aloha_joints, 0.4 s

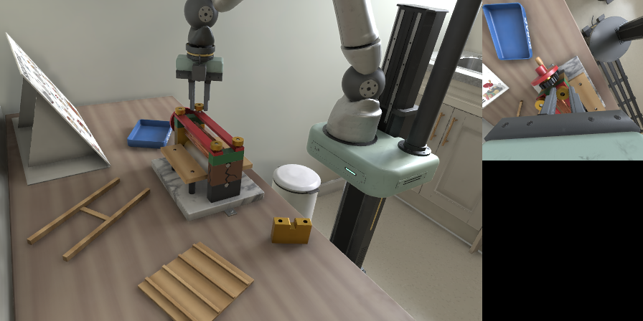R joints 32 19 19 108 -7 54 -71, 489 -128 171, 0 0 -100, -88 48 0, 23. Torso joints 498. Base. Camera 851 637 506, -48 -72 -50, -86 51 8
[0.553, 0.330, 0.328, 1.892, -0.127, 0.938, -1.241, 0.21, 0.498, 0.000, 0.000, 0.000]

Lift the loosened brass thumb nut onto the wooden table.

[0.632, 0.336, 0.425, 1.889, -0.172, 0.949, -1.766, 0.00, 0.498, 0.000, 0.000, 0.000]
